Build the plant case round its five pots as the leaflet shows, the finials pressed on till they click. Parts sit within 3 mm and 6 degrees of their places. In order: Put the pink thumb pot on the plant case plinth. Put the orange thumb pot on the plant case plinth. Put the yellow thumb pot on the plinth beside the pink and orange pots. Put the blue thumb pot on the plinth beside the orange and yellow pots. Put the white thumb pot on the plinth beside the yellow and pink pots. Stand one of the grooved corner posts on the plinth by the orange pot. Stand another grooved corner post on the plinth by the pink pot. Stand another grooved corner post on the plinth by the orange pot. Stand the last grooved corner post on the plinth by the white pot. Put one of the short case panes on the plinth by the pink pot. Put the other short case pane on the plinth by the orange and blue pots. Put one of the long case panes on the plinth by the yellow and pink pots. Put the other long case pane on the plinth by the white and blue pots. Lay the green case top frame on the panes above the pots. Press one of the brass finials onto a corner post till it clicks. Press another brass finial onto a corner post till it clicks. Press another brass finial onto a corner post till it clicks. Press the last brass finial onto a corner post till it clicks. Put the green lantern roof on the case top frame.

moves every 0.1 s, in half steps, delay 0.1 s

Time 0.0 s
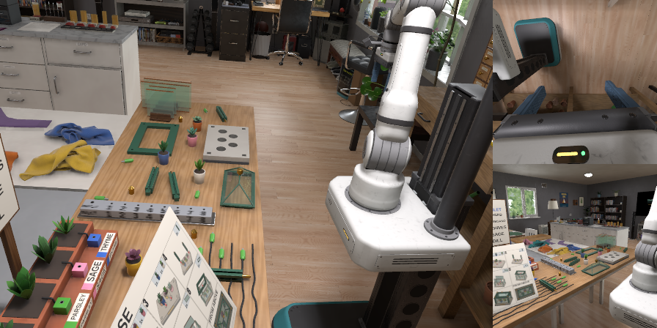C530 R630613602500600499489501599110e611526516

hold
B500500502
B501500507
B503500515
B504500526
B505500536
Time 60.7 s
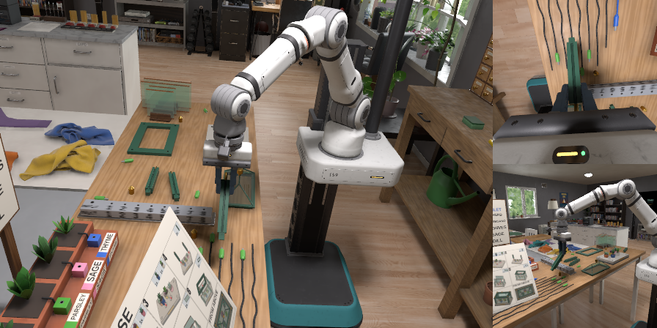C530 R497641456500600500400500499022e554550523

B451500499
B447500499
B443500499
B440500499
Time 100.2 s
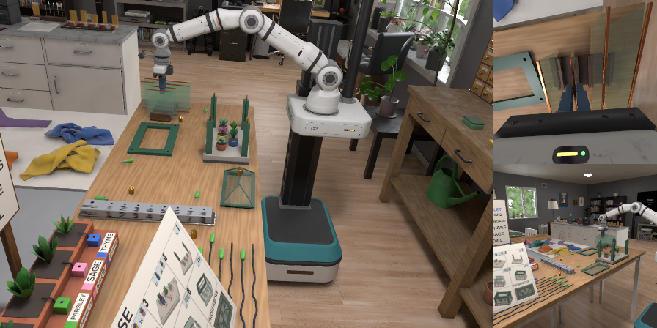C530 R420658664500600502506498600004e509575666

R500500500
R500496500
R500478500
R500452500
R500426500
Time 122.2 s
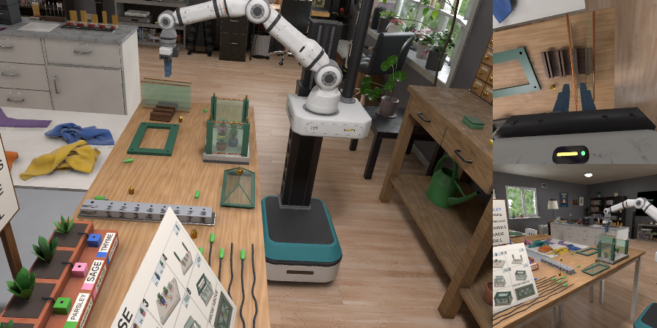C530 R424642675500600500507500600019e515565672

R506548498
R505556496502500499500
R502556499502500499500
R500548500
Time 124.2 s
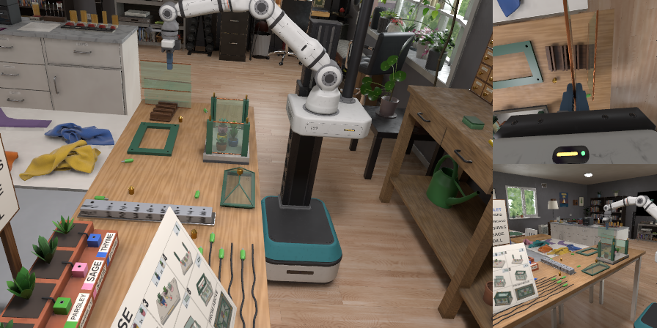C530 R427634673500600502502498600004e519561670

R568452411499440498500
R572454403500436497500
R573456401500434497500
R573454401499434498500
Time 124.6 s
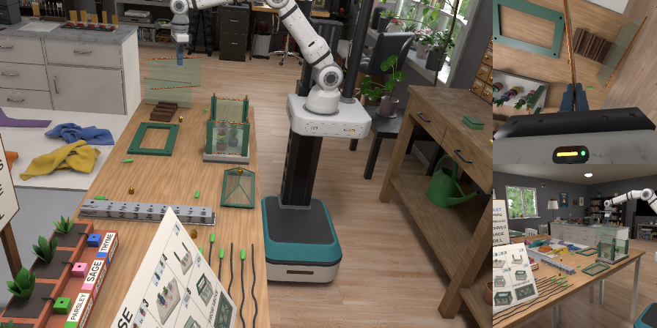C530 R442622653500600502456498590004e531548663

R573454401499434498500
R573454401499434498500
R573456401499434498500
R573458401499434498500
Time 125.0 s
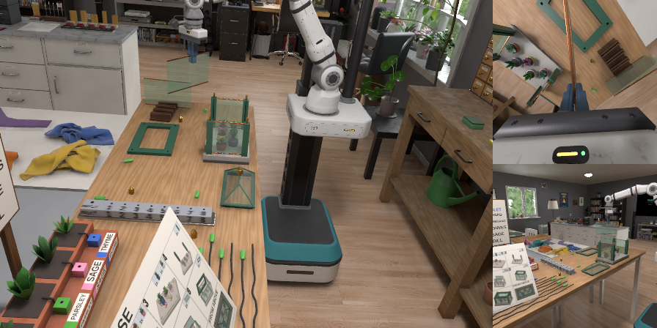C530 R457612632500600501419500559004e544540656

R575466400499434498500
R573476401499436498500
R565496413499444498500
R549512432497456500500
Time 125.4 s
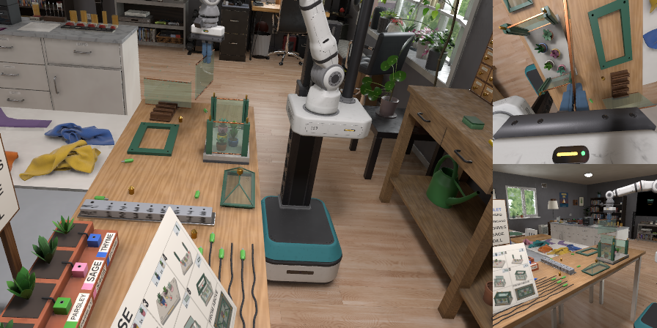C530 R473606611500600501401500515004e555535650

R530532460497474500500
R514540482499490498500
R504528495500498500500
R500510497
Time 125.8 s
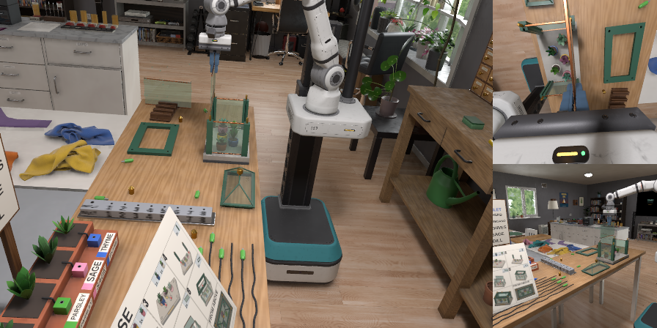C530 R479613604501600500400501498004e558534647

hold
hold
R498500501
R501502504
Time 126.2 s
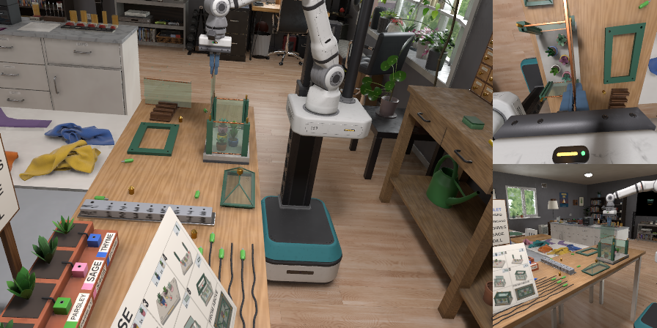C530 R479613603500600500400500498004e558534647

R500504507
R501504504
R501506502
R500508500
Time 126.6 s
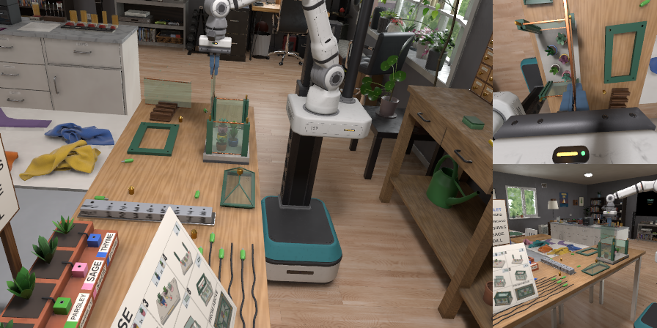C530 R479614604500600500400501499004e558534648

R500508500
R500508500
R500510500
R500510500
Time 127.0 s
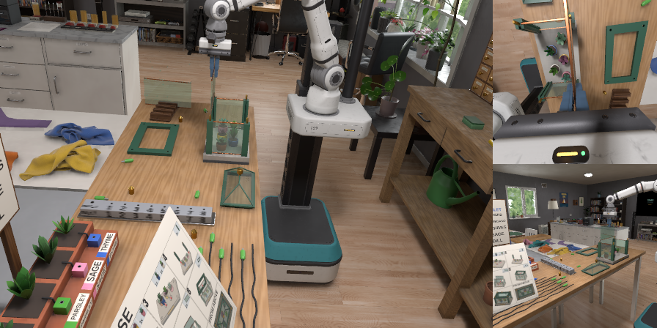C530 R479616604500600500400500499004e558534647

R500508500
R500508500
R500508500
R500508500
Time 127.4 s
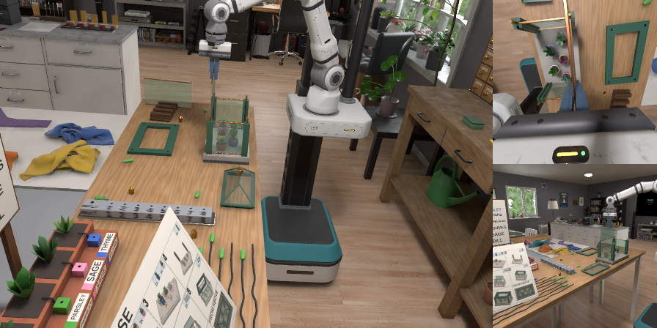C530 R479619604500600500400500499004e557535647

R501508502
R501508502
R500506500
R499506498
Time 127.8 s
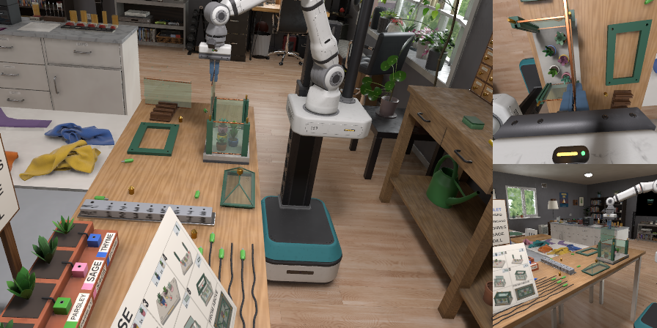C530 R479621605500600500400500499004e557535647

R500506500
R500506500
R500506500
hold
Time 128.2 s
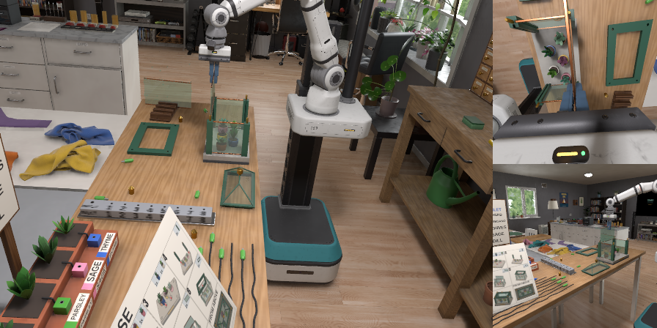C530 R479622604500600500400500499004e556535647

hold
hold
R501522502
R501548502
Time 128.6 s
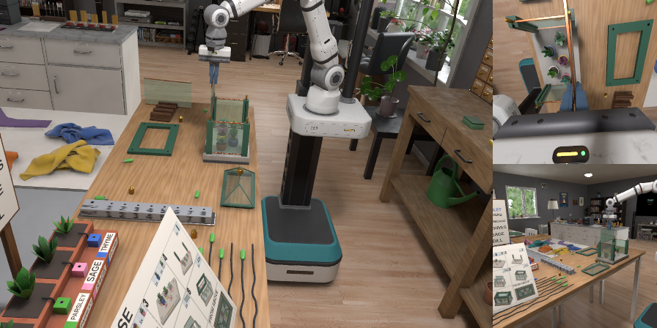C530 R479623604500600500400500499004e556535646

R500566500
R500574500
R502578499
R502576499
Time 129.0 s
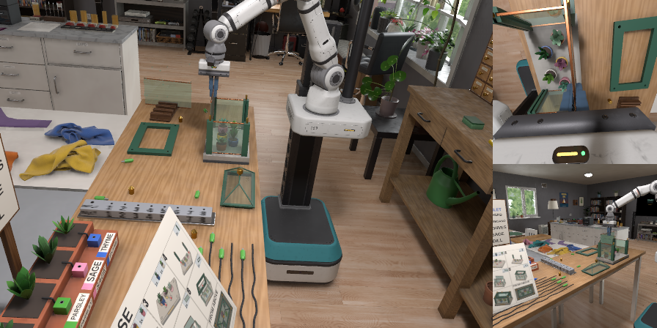C530 R479635604500600500400501499004e552537645

R500568500
R500556500
R501538502
R501522502
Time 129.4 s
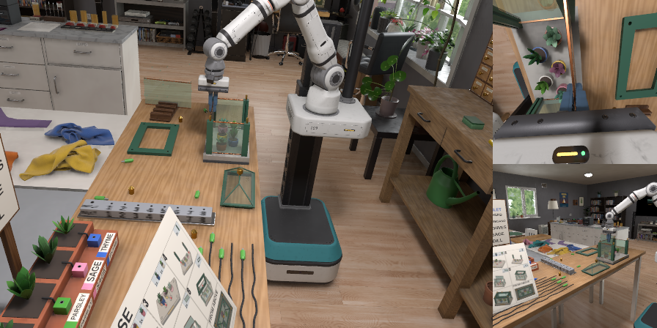C530 R479651604500600501400500498004e547541642

R500510500
hold
hold
hold
hold
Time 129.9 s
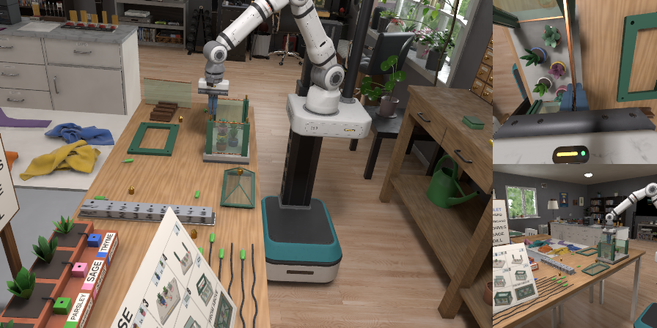C530 R479653604500600500400500499004e546542641

hold
R501502502500498500511
hold
R500502500
R500502500
